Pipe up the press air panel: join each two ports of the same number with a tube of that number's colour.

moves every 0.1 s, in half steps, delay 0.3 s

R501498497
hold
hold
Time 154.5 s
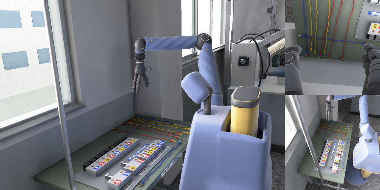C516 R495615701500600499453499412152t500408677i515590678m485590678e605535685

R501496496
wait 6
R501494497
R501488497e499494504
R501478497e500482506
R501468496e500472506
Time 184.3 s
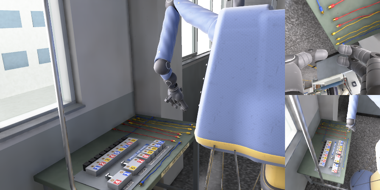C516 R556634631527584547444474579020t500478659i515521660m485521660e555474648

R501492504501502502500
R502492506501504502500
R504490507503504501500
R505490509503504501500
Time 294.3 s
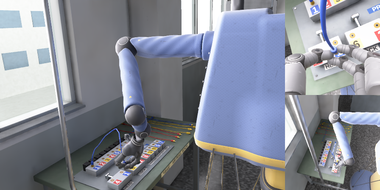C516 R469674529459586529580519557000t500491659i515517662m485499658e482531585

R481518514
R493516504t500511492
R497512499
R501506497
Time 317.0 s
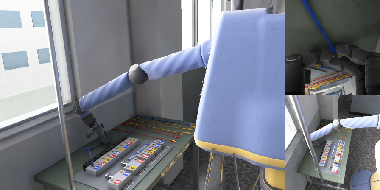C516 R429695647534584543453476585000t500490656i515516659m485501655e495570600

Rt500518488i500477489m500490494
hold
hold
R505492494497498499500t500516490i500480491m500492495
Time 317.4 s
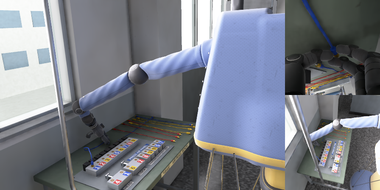C516 R429695647534584543452476585000t500491657i515516659m485500656e495570600

R504476492498494501500t500514491i500482492m500494496
R501456491495486504500t500511493i500484493m500496497
R498440486488478508500t500508495i500487494m500499499
R497434482485472511500t500505497i500490495m500501500
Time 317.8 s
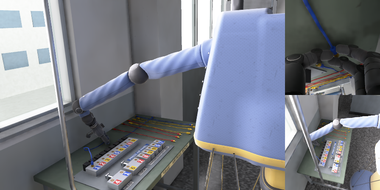C516 R429693646533584543451477584000t500491658i515515660m485500657e496567604

R492424475480458510500i500489495
R483416465476444510500t500506496i500488494m500499499
R477426459477436507500t500508495
R474448456480432504500i500487493m500497498
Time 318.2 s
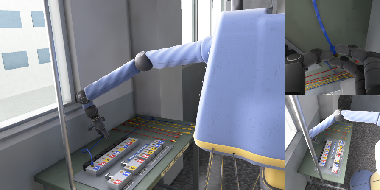C516 R428679643517590539433481572000t500490659i515515660m485502657e508549625

R469466455484430501500t500509494
R469472453487428498500
R469474453489428497500t500509495
R469474453489428497500
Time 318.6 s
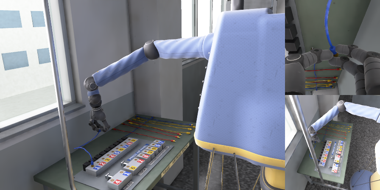C516 R421667634497596529406487532000t500490658i515515660m485501657e519538637

R471476453488428495500
R469474453489430493500
R468474451491430492500
R469476449493430492500e468476470
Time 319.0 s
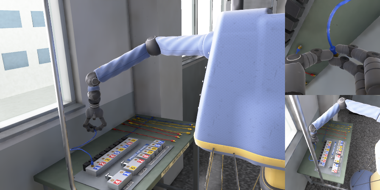C516 R414663624487598517403491479000t500490659i515515660m485501657e521533639

R469476449495428491500e458476459
R468474451495428491500e454474454
R474478449496430489500e450482446
R473478452499430490500e445480438
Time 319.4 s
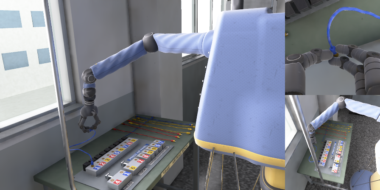C516 R407658613489599505428495431000t500490659i515515660m485501657e514526633

R476490449501428489500
R472490450503430491500
R476498451505430490500e443512425
R479506454507430489500e448522428
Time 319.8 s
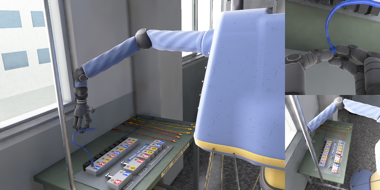C516 R401655602496600499474498403000t500490659i515515660m485501657e503520620

R482514455508428491500e454526433
R482516455508428493500e460538439
R484522455511428495500e463538442
R486528456511430495500t500508495i500486492e466536444
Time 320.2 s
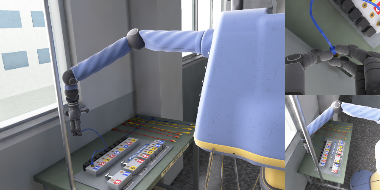C516 R396656592503600503528502404000t500490659i515515660m485501657e493522606

R486528456511430496500e471528448
R487528458512430498500e479530460
R488526460511430501500
R490530461511430501500e490526480
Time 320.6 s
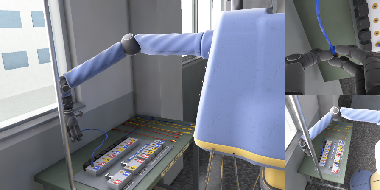C516 R392663583503599513575506434000t500490659i515515660m485501657e486528595

R489526459511430503500
R491530459509430503500
R503528461508432506500
R520524462505438509500
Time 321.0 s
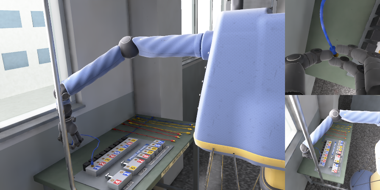C516 R389669575494598520598510483000t500490659i515515660m485501657e484530591

R539520465502444512500
R554518464497450511500
R552512471497460509500
R541508477496470508500
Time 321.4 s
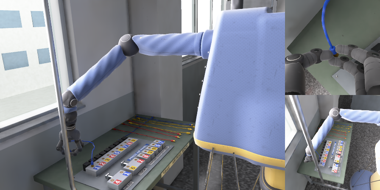C516 R392676566479596518594515532000t500490659i515515660m485501657e487526595

R524504484497482503500
R510500493498494501500t500505497i500487492m500499499
Rt500502499i500490494m500502501
Ri500491495
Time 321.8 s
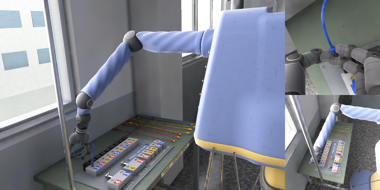C516 R401678561470595511582520553000t500490659i515515660m485501657e491523603

hold
Ri500490495
Rt500505498i500489494m500499500e539598563
R501496497
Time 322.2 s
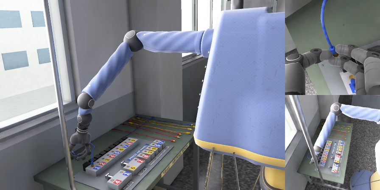C516 R401678562470595510582520553000t500489659i515515660m485502657e492523604

Rt500506497i500488493m500499499
Ri500489493
Rt500503499i500490494m500501500
Ri500491495m500502501
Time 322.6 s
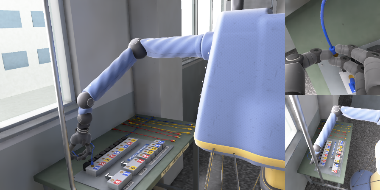C516 R401678562470595510582521553000t500489659i515514660m485502657e496534612

hold
Rt500504498i500490494m500501500
Rt500505498i500489494m500499500
Rt500506497i500489493
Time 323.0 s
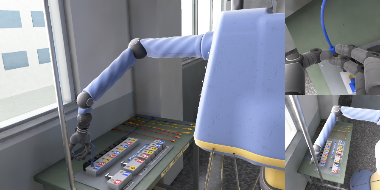C516 R401678561470595510582520553000t500489659i515515660m485502657e496534612

hold
hold
R508506493
R519520488
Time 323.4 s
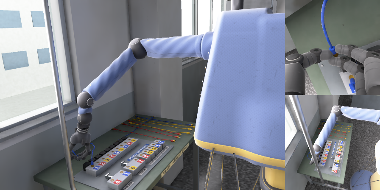C516 R401678562470595510582520553000t500489659i515515660m485502657e496534612

R521522487t500504499i500490494m500501500
R516514491t500505498i500489493m500500499
R512504492t500508495i500491496
R510500493m500499500
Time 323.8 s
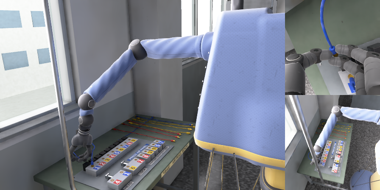C516 R404682560470595510582520553000t500489659i515515660m485502657e497537612

R508498493t500505497i500493498m500501501
R506498494
R508496493t500506496i500492496m500499500
R510494493t500508495i500491495
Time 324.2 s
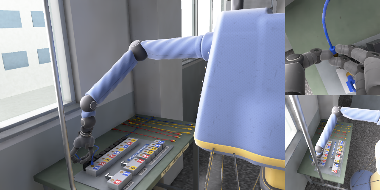C516 R406682559470595510582521553000t500489659i515515661m485502657e497537613

R510494493t500509494i500490495m500498499
R512492490t500510494i500489495m500497499
R512492490t500511493i500488494m500497498
R510494493t500512492i500487494m500496498
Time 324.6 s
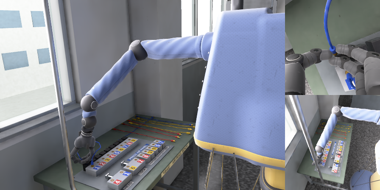C516 R407682558470595510582521553000t500489659i515515661m485502658e497537613

R508494493
hold
R505496496
hold
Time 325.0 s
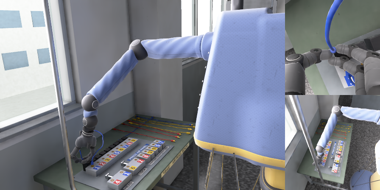C516 R409681557470595510582521553000t500489660i515516662m485501657e498536614

hold
hold
hold
R503492497
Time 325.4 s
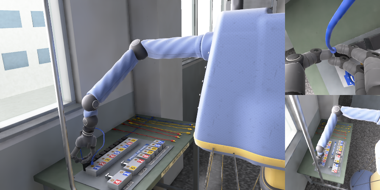C516 R409681557470595510582521553000t500489660i515516662m485501657e498536614

R503486497
R503480495
R503482495
hold
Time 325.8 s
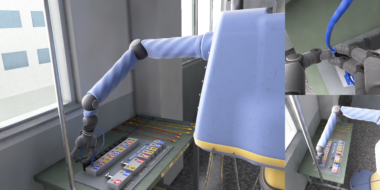C516 R409680557470595510582521553000t500489660i515516662m485501657e498535614

Rt500508495i500489495m500499500
Rt500505497i500491496m500501501
R501496497
Rm500501500
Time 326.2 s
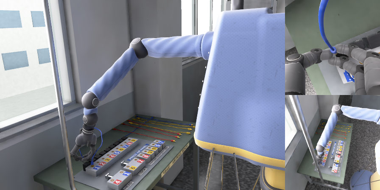C516 R409678557470595510582521553000t500489659i515516662m485501658e498534614

Rt500506496
Ri500490495m500500499
R511492501504500499500t500510494i500487494m500497498
R520486504507500496500t500512492i500486493m500496497
